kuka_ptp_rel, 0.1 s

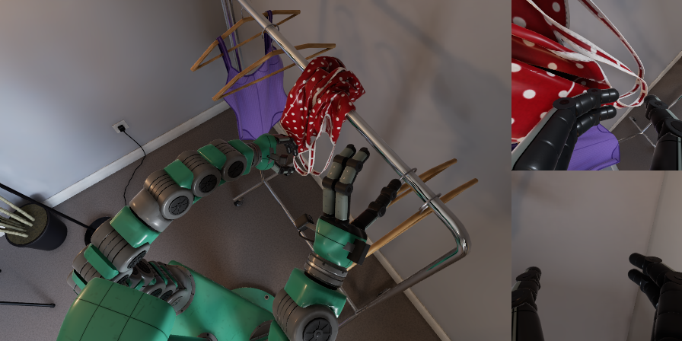R joints -47 -15 5 24 90 -16 -158, 357 -282 1711, 94 -3 33, -27 53 80, 113, tips 0 -81 143, 12 49 147, -12 49 147. L joints -18 -3 -7 23 28 15 12, 539 -67 1343, 71 -40 -58, -68 -16 -72, 36, tips 0 71 145, 12 17 135, -12 17 136. Camera 91 -286 2202, 35 29 -89, 46 -88 -11

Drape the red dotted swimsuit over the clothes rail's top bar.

R: PTP_REL {A1 0.05, A2 0.01, A3 0.07, A4 0.00, A5 -0.11, A6 0.00, A7 0.01}
R: GRIP(112.8)
L: PTP_REL {A1 -0.03, A2 -0.75, A3 0.12, A4 0.46, A5 0.15, A6 0.05, A7 0.32}
L: GRIP(42.1)
L: SET_thumb({thumb_x 0.0, thumb_y -14.0, thumb_z 0.5})
L: SET_index({index_x 0.0, index_y -26.1, index_z 5.6})
L: SET_middle({middle_x 0.0, middle_y -26.2, middle_z 5.6})
